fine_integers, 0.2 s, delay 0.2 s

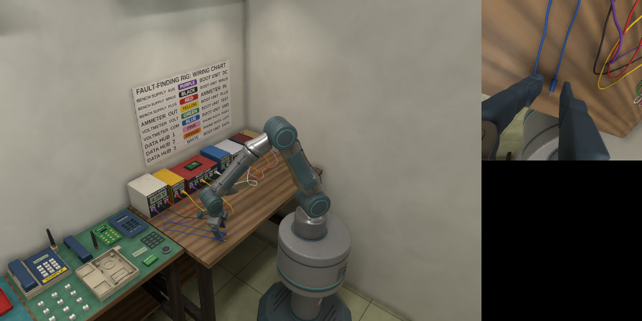R 315 308 44, 15 -36 -92, 37 -84 39, 32. Base. Camera -512 1146 1087, 56 -66 -51, -77 -64 -1
31533,30821,4435,26894,5626,1045,3248,0,0,0

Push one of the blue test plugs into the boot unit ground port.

31618,30725,2203,26909,5510,1007,1248,4,3,-2
